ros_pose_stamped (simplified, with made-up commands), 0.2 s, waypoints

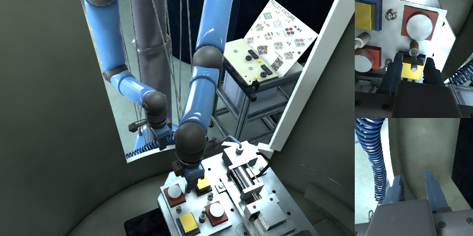R 349 -168 373, 2 1 -100, 100 7 2, 36. L 581 -166 481, -1 1 -100, -100 4 1, 36. Base. Camera 916 -361 1252, -57 27 -78, 43 90 0
right_pose: {position: {x: 0.3491, y: -0.1675, z: 0.3727}, orientation: {x: 0.681, y: 0.732, z: 0.007, w: 0.004}}
right_gripper: {position: 0.0358}
left_pose: {position: {x: 0.5807, y: -0.1664, z: 0.4806}, orientation: {x: 0.691, y: -0.723, z: -0.004, w: 0.000}}
left_gripper: {position: 0.0358}
base: {forward: 0.0000, left: 0.0000, turn_left: 0.000}

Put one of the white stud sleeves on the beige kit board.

right_pose: {position: {x: 0.3490, y: -0.1674, z: 0.3724}, orientation: {x: 0.681, y: 0.732, z: 0.007, w: 0.004}}
left_pose: {position: {x: 0.5802, y: -0.1658, z: 0.4222}, orientation: {x: 0.691, y: -0.723, z: -0.002, w: 0.000}}
base: {forward: 0.0001, left: -0.0001, turn_left: 0.000}
